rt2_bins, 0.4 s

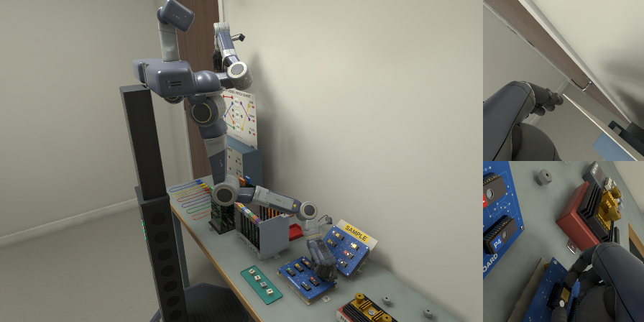R 343 -516 29, -21 -5 -98, 11 -99 3, 15, tips 17 26 107, 17 67 108, 6 45 64, -10 42 57, -22 42 51. L 392 382 645, 0 0 -100, -25 -97 0, 96, tips 15 12 123, 21 -106 124, 4 -106 125, -13 -107 122, -28 -104 102. Base. Camera -238 -1166 846, 38 84 -39, 90 -43 -5

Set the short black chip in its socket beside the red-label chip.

0 128 128 125 128 128 128 254 127 128 128 128 128 128 128 128 128 128 128 128 128 128 128 128 128 128 128 128 128 0 128 128 128 128 128 128 128 128 128 128 128 128 128 128 128 128 128 128
